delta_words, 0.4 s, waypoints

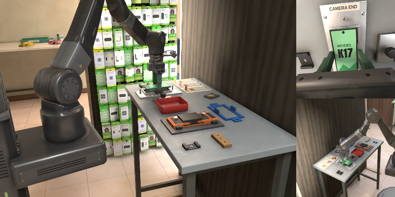R 34 394 1254, 0 100 0, 28 0 -96, 57. Base. Camera 439, -1 35 94, 100 3 0

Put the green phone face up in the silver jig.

R right 1 near 2 close 10 B500500500
